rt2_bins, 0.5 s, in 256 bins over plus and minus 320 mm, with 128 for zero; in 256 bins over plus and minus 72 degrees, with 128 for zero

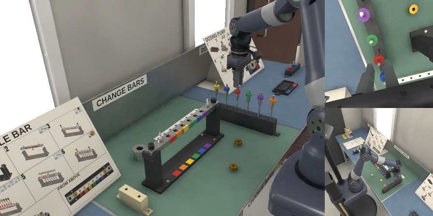R 458 -213 179, 0 0 -100, 0 100 0, 20. Base. Camera -71 863 712, 58 -67 -47, -77 -63 -6

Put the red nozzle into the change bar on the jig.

0 128 128 121 128 128 128 208 128 128 128
